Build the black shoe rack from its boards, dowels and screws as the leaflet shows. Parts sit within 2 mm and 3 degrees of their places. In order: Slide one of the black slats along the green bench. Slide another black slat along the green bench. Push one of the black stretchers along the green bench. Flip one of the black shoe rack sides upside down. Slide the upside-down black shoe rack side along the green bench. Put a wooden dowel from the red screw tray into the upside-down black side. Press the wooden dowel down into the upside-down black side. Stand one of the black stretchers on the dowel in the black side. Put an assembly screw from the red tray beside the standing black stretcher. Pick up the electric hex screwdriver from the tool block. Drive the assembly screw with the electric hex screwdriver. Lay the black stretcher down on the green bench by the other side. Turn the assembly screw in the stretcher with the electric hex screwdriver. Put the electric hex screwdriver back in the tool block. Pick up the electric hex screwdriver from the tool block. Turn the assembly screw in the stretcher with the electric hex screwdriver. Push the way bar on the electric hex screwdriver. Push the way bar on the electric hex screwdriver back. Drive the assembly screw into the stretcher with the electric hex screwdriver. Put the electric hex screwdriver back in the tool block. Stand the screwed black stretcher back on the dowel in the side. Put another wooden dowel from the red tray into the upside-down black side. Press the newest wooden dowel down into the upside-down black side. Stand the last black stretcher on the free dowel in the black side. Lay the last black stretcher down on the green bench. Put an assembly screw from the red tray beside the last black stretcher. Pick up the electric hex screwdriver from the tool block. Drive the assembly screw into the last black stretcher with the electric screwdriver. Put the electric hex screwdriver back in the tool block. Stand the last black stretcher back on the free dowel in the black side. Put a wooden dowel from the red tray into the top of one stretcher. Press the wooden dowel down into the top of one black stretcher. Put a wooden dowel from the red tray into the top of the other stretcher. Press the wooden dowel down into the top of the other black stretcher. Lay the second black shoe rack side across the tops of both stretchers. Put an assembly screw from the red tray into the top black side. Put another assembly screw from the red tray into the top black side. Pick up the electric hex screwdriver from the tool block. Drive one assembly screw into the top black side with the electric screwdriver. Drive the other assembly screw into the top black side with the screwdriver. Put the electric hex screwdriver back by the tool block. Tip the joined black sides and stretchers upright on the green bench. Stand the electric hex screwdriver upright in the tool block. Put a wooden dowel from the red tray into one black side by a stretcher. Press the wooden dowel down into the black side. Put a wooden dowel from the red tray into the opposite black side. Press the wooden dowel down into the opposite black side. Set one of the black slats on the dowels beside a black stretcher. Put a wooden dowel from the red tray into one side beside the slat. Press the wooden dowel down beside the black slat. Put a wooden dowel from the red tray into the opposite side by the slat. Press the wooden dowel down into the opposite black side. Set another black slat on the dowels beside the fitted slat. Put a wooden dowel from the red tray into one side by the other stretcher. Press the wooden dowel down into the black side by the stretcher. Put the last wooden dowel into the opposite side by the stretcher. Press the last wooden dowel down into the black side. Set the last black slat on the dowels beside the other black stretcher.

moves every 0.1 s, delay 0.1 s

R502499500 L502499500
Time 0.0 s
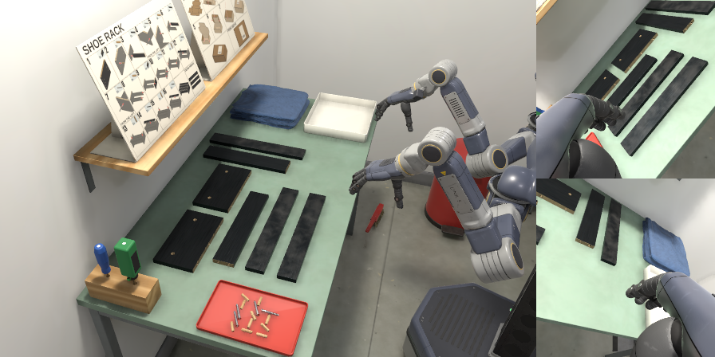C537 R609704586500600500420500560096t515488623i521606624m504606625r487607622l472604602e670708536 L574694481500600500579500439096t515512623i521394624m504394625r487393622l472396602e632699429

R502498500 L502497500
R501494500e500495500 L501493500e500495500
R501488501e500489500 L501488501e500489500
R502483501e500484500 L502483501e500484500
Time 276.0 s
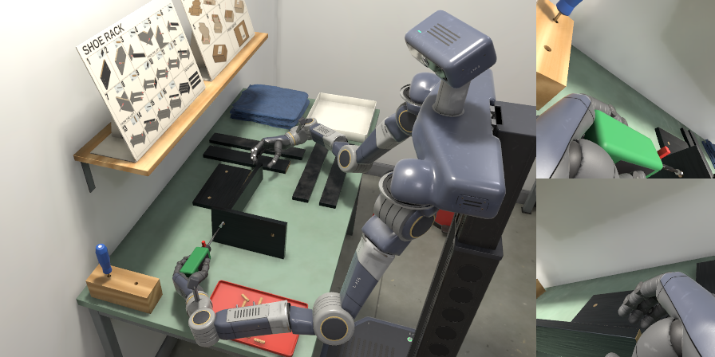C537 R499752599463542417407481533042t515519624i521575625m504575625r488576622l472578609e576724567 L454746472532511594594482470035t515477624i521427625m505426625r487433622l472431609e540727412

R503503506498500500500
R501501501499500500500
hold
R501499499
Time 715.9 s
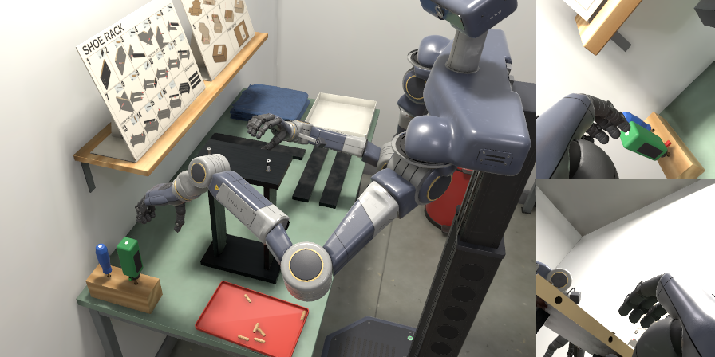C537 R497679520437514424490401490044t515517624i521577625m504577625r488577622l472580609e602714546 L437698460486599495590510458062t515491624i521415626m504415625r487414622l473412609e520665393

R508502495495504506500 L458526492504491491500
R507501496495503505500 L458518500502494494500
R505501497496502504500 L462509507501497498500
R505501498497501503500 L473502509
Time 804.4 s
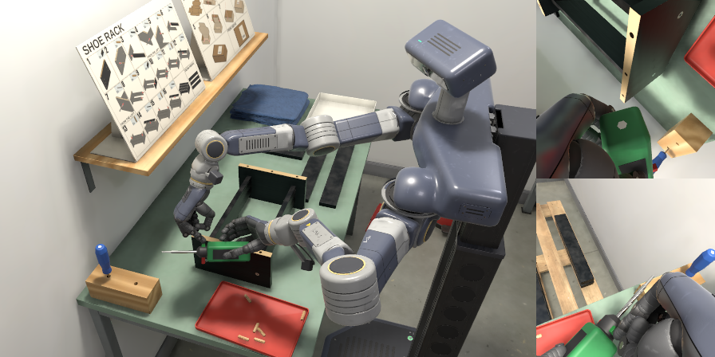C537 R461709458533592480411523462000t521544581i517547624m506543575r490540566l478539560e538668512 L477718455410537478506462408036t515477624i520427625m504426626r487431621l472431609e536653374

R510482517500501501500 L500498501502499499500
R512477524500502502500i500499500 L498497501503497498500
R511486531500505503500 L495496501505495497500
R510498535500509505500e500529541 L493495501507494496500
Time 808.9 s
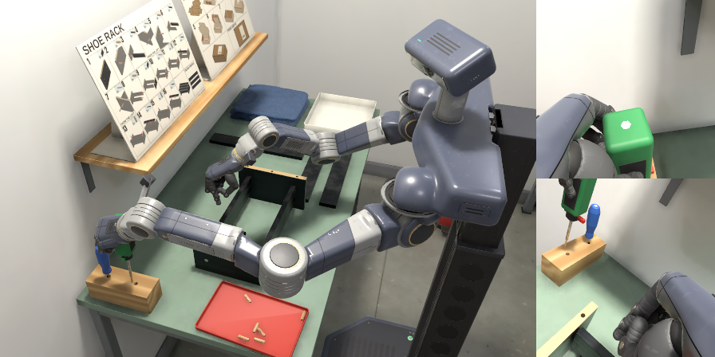C537 R468716501494597477400495505000t521544581i517547624m506543575r490540566l478539560e549709556 L412708460501589546599504491036t513477624i520427625m503425625r486430621l472431609e510672402

L503497501
hold
hold
hold
L501502500502499499500
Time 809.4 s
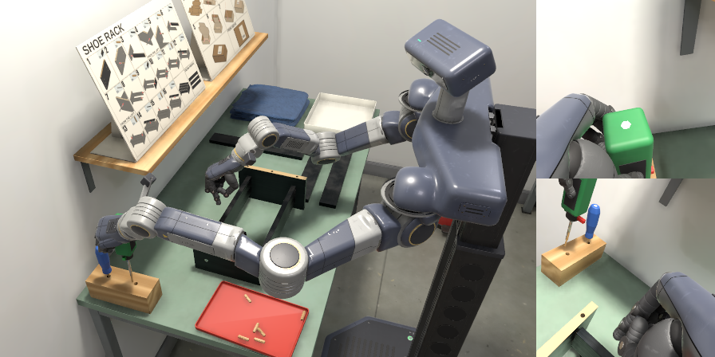C537 R468716501494597477400495505000t521544581i517547624m506543575r490540566l478539560e549709556 L412708460501589546599504491036t513477624i520427625m503425625r486430621l472431609e510672402

L501506500505499498500
L501506500505499498500
L502504500504499499500
L502501500502499500500t505453477m501519492
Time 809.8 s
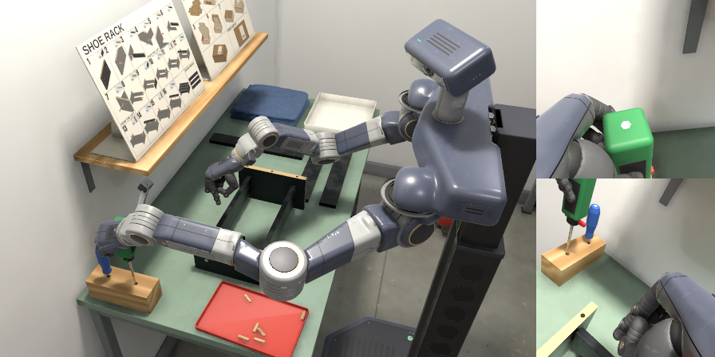C537 R468716501494597477400495505000t521544581i517547624m506543575r490540566l478539560e549709556 L412711460503586551600502492036t513477624i520427625m503425625r486430621l472431609e510675402

hold
hold
L502500500
L502502500
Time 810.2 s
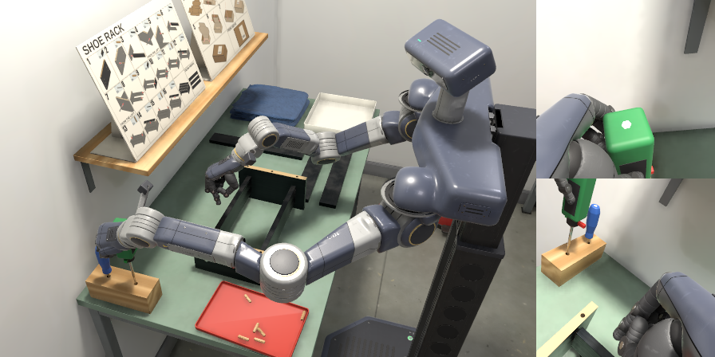C537 R468716501494597477400495505000t521544581i517547624m506543575r490540566l478539560e549709556 L412712460502585552600502493036t514477624i520427625m502426625r486430621l472431609e510676402

L502504500
L502505501
L503506501
L503507501
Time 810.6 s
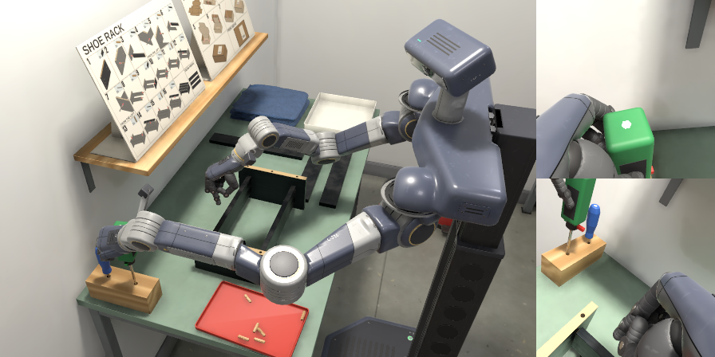C537 R468716501494597477400495505000t521544581i517547624m506543575r490540566l478539560e549709556 L412715460502585552600502493036t514477624i520427625m502426625r486430621l472431609e510677402

L502507500
L502506500
L502506500500499500500
L502507500
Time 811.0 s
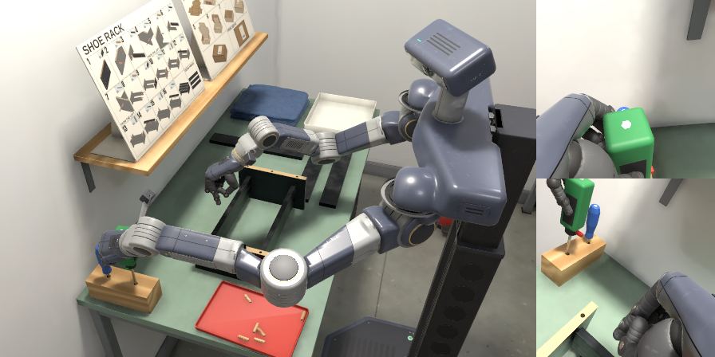C537 R468716501494597477400495505000t521544581i517547624m506543575r490540566l478539560e549709556 L412718460502585552600502493036t514477624i520427625m502426625r486430621l472431609e510679402

L503511501
L503514501e500506503
L502514500e499505504
L502511500
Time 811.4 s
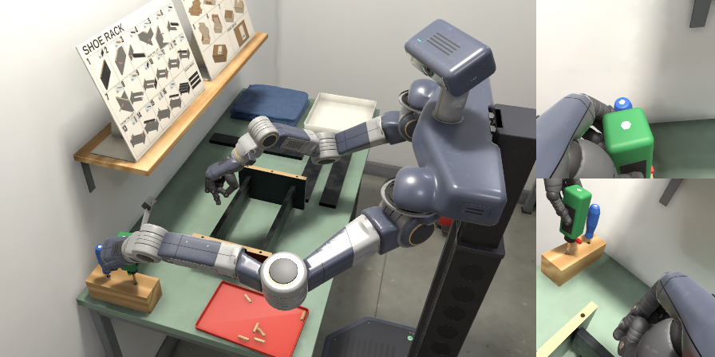C537 R468716501494597477400495505000t521544581i517547624m506543575r490540566l478539560e549709556 L412724460502585552600502494036t514477624i520427625m502426625r486430621l472431609e511682402

L502507501
L502504500
hold
hold
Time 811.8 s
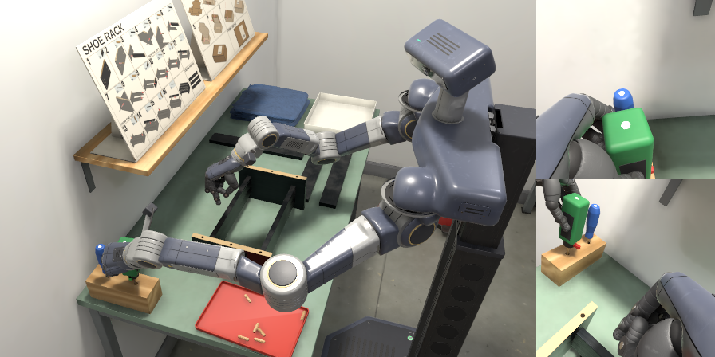C537 R468716501494597477400495505000t521544581i517547624m506543575r490540566l478539560e549709556 L412728459502585552600502494036t514477624i520427625m502426625r486430621l472431609e511684402

hold
L502500501t501474492i501516496m501510496r501503499
L502501501t500501500i500501500m500501500r500501500
Lt500501500i500498500m500498500r500498500l500498500
Lt500502500i499497500m500497500r500496500l500497500
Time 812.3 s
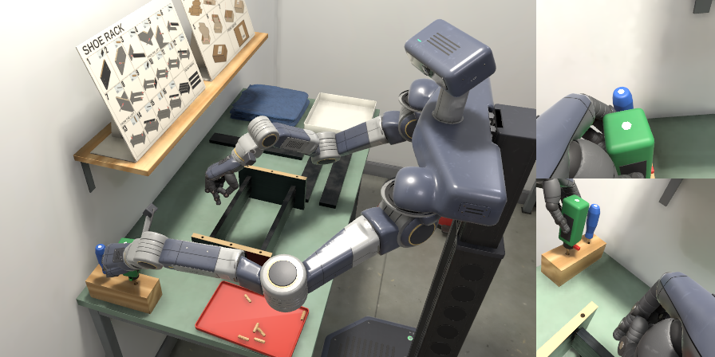C537 R468716501494597477400495505000t521544581i517547624m506543575r490540566l478539560e549709556 L412729460502585552600501494038t513479624i520427626m503425625r487431621l472431609e511685403

Lt501502500i500496500m500496500r500495500l500495500
Lt501509500i500493500m500493500r500492500l500490500
Lt501513500i501489500m501489500r500488500l501488500
L502499500t501509500i501493500m501493500r501490500
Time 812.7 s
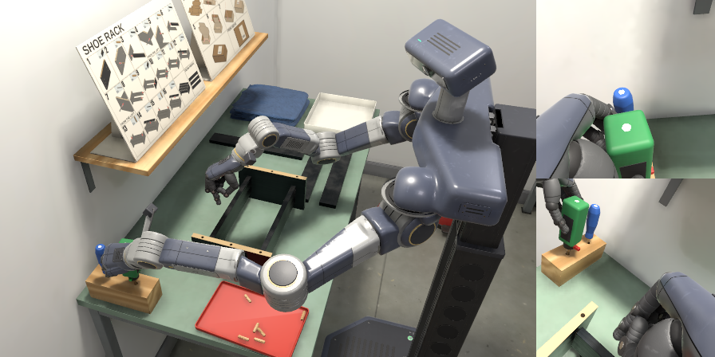C537 R468715501494597477400495505000t521544581i517547624m506543575r490540566l478539560e549709556 L412729459502585552600502494047t514483624i520422626m502420626r486425621l472425609e511684403

L502496498t501504500i501497500m501499500
L502491496t501500500l500497500
L502482491l499497500
L501473485
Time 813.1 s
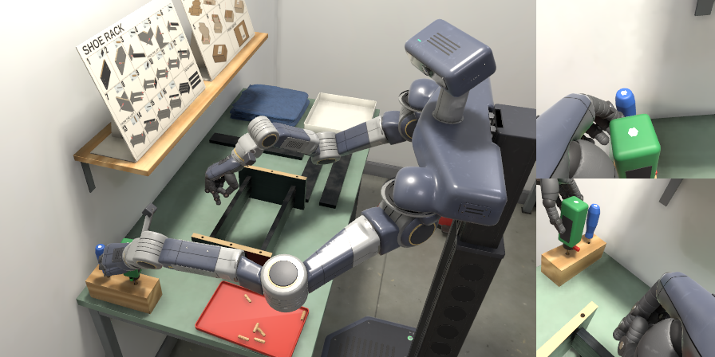C537 R468716501494597477400495505000t521544581i517547624m506543575r490540566l478539560e549709556 L412727458502585552600501494062t515492624i521415626m503415626r487415621l473416609e511684402

L501464479
L504460476e503480490
L517466476e510483478
L530476478e521490467
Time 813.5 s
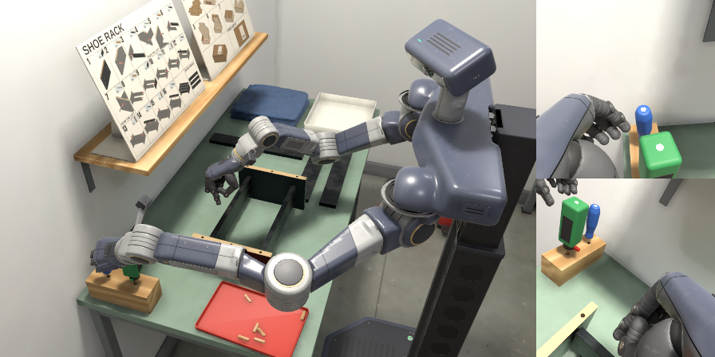C537 R468715501494597477400495505000t521544581i517547624m506543575r490540566l478539560e549708556 L412713450502585552600502494061t515491624i521415626m503415626r487415621l472413609e512677398

L536486482
L536493487
L528498492
L519499496
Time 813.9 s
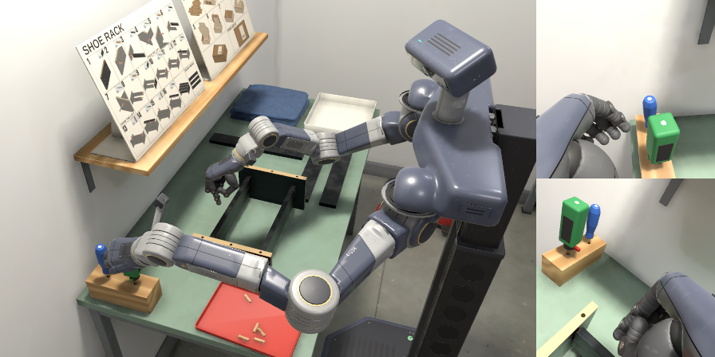C537 R468715501494597477400495505000t521544581i517547624m506543575r490540566l478539560e549709556 L426706441501585552600502494061t515491624i521415626m504415626r487415621l472413609e523675383

L510499499
hold
hold
hold
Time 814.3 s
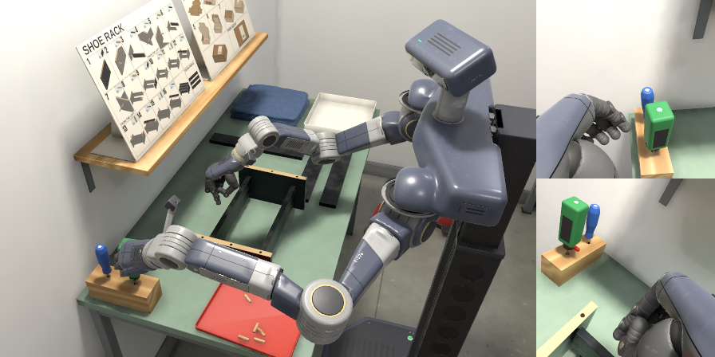C537 R468716501494597477400495505000t521544581i517547624m506543575r490540566l478539560e549709556 L431706440502585552600501494061t515491624i521415626m504415626r487415621l472413609e527675379

hold
hold
R502494501e500494499 L501494501e498493501
R502486501e500486499 L501486501e498485501
R502479500e499480499 L502478501e498480501
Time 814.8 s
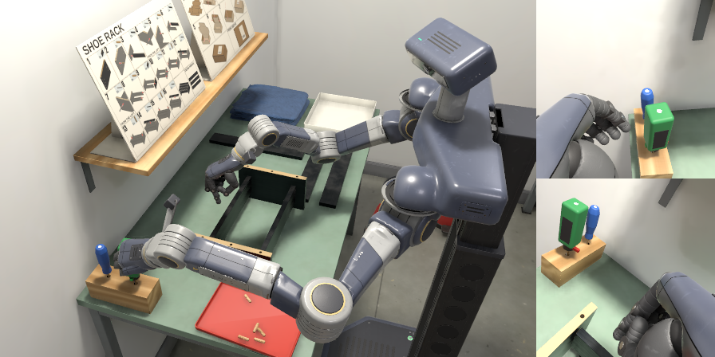C537 R468714501494597477400495505000t521544581i517547624m506543575r490540566l478539560e549708556 L430704440502585552600501494061t515491624i521415626m504415626r487415621l472413609e527674379

R502476500e498478499 L502476501e498479501
R501477501e498478499 L502477500e498480502
R501482501e500481499 L502482500e498482502
R501491501e501488499 L501490501e499489502
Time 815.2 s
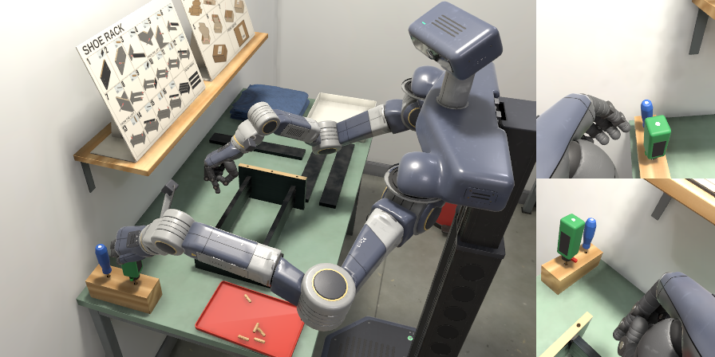C537 R468704501494597477400495505000t521544581i517547624m506543575r490540566l478539560e549699556 L431695440502585552600501494061t515491624i521415626m504415626r487415621l472413609e527665379

hold
hold
hold
hold
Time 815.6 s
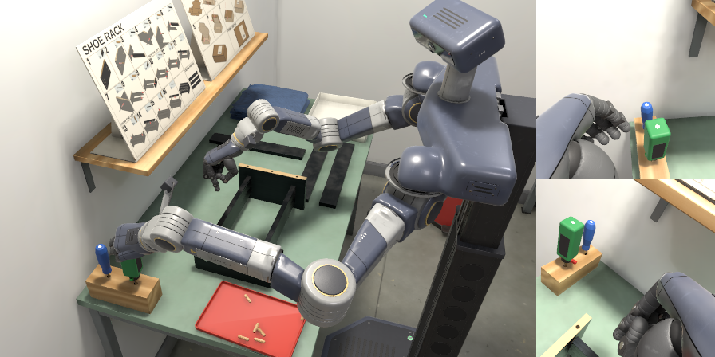C537 R468703501494597477400495505000t521544581i517547624m506543575r490540566l478539560e549696556 L430694440502585552600501494061t515491624i521415626m504415626r487415621l472413609e527662379

hold
Lt500501500i500499500m500502499
Lt500506501i498493501m501517493r500509498l501503501
Lt500514501i496485500m501531478r501528487l503523498
Lt500518499i495482498m502534461r502542464l507545481
Lt500514498i496487497m502524461r502533452l506542460
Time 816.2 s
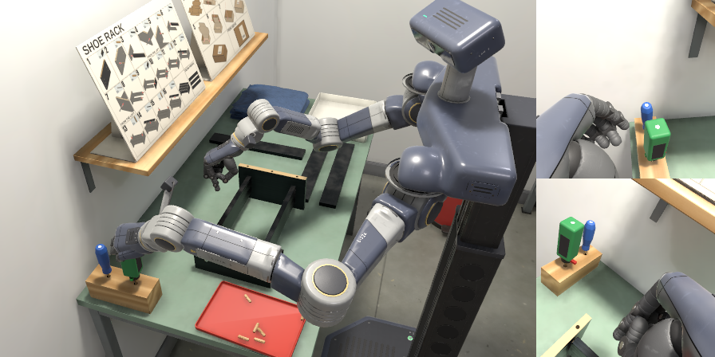C537 R468703501494597477400495505000t521544581i517547624m506543575r490540566l478539560e549696556 L430694440502585552600501494063t515498625i519407627m504433617r488427618l473420610e527662379

Li498494498r502515460l504522454
hold
Lm500500494l500500490
Lr500500498l500500498
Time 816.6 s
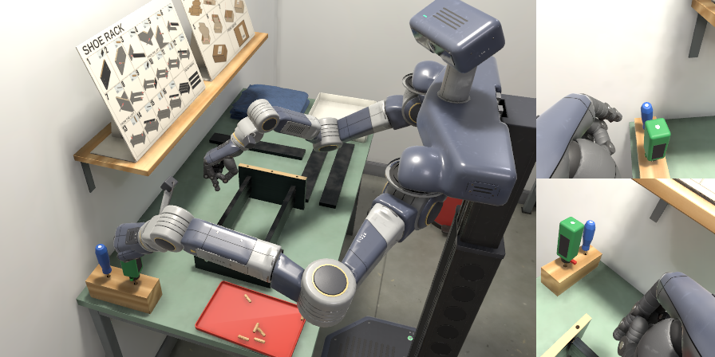C537 R468703501494597477400495505000t521544581i517547624m506543575r490540566l478539560e549696556 L430694440502585552600501494071t515512623i515394624m506457579r490460568l479462563e527662379

Rt500501504i499506502m500500501 Ll500500499
Rt499497521i498522505m499502515r500499508l500499502
Rt497478540i499541504m498518538r499505532l501498520
Rt495455538i502547499m498549546r498536553l498515542 Ll500499499
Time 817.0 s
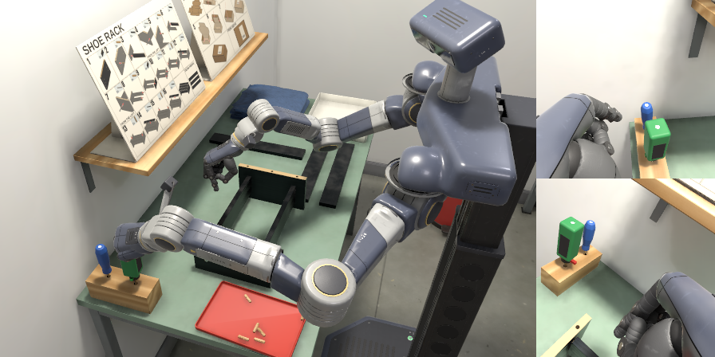C537 R468703501494597477400495505000t520544587i516554626m506543578r490540568l478539560e549696556 L430694440502585552600501494072t515512623i515394624m506456575r490460566l479462561e527662379

Rt496451522i504537496m499558533r497564545l494550544
Rt498463504i504523495m500538514r498560522l494562523
Rt499482498i503512497m500520501r501528503l496547501
Rm500508499r501512498l499522493
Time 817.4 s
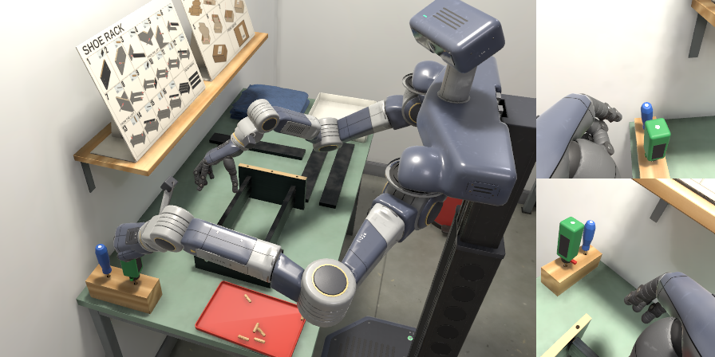C537 R468703501494597477400495505089t516494625i519598626m504598626r487595624l473581610e549696556 L430694440502585552600501494072t515512623i515394624m506456575r490460566l478461560e527662379

Rm500506499r500505499l500509496
hold
Ri500501500l500502499
hold
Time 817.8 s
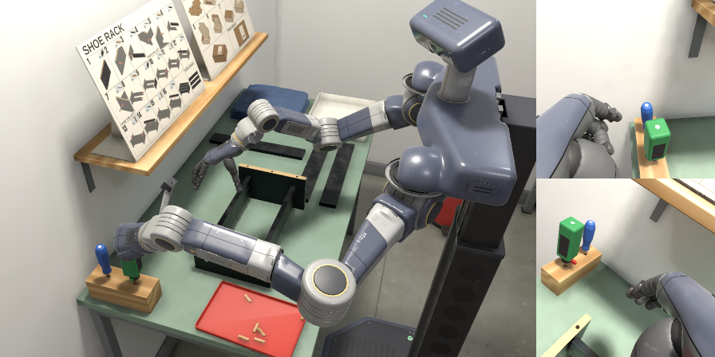C537 R468703501494597477400495505096t515488623i521605624m504606625r487606622l472604602e549696556 L430694440502585552600501494072t515512623i515394624m506456575r490460566l478461560e527662379

R503500504500500501500t500510501i500494501m500493500r500494500l500496502 L504501501t500494502i500506502
R507504513501500502500i500490501m500488500r500488500l501492504 L509507503500498500500t500489501i500511501
R511508524501500503500m500490500 L515515505499496499500t500489501i500512501
R515511536500499505500t500504500i500498499r500496500 L521522507499494499500t500490499i500511496
